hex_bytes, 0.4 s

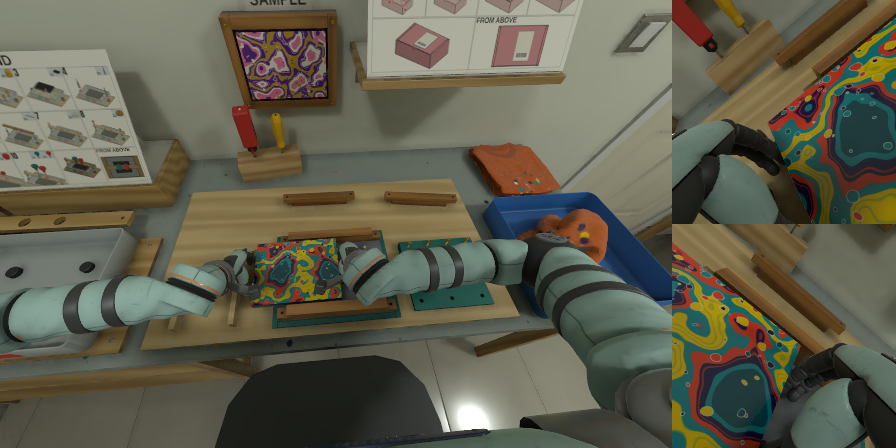R 20 538 255, -14 99 0, -3 0 100, 47, tips 13 12 105, 17 70 106, 4 73 105. L -190 537 236, 15 99 2, 14 -1 -99, 62, tips 13 -2 104, 18 -76 105, 3 -76 105. Base. Camera 579, 1 81 58, 100 -1 0

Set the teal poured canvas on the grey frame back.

8008008008008008004767F97D38017FD82380180080F7FE7F78018058008008003B1800800800800800800800800800800800800
